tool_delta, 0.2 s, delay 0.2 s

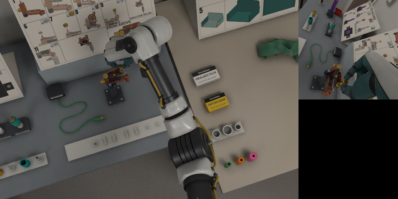R -90 1065 437, 0 100 0, -100 0 3, 2, tips 15 34 124, 16 57 125, 7 45 62, -10 43 56, -22 42 51. Base. Camera 1327, 0 96 29, 100 0 0

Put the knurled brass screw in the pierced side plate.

R500500507499500500498t501508498i501492498m500500500r500500500l501499500 B500500500
